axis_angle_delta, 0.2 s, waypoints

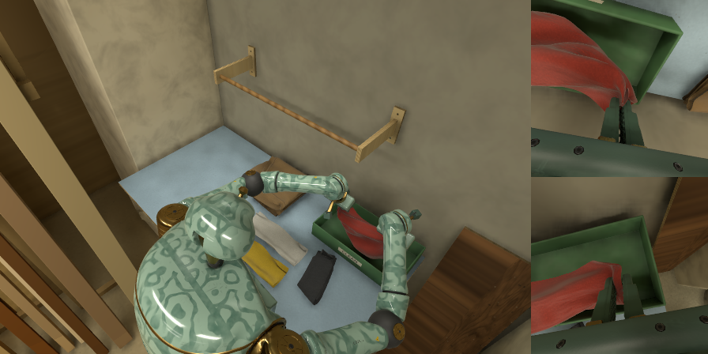R 656 -180 201, 46 3 -89, 7 -100 1, 11. L 638 49 200, 46 5 -89, -8 100 1, 4. Base. Camera -87 -389 1158, 44 56 -70, 77 -64 -2

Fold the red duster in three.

right position: -2.0 0.7 2.2; rotation: 0.23 -0.79 -0.57 0.7; gripper: 0.6
left position: -1.8 0.6 2.2; rotation: 0.10 -0.68 -0.73 0.7; gripper: 0.6
base: 0.0 0.0 0.0
